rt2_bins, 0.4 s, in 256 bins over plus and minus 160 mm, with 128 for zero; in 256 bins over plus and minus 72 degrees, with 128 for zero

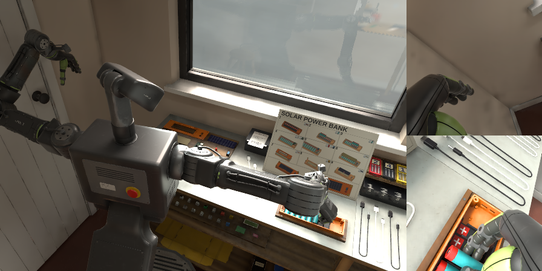R 221 -670 35, 16 20 -97, -19 -96 -23, 12, tips 15 32 124, 24 60 126, 7 60 125, -10 43 56, -22 42 51. L 401 445 395, 0 0 -100, -100 0 0, 96, tips 15 12 123, 21 -106 124, 4 -106 125, -13 -107 122, -28 -104 102. Base. Camera -603 -381 1006, 77 17 -62, 24 -97 3

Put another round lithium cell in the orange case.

0 129 128 125 130 136 128 255 127 128 128 128 128 128 128 128 128 128 128 128 128 128 128 128 128 128 128 128 128 0 128 128 128 128 128 128 128 128 128 128 128 128 128 128 128 128 128 128
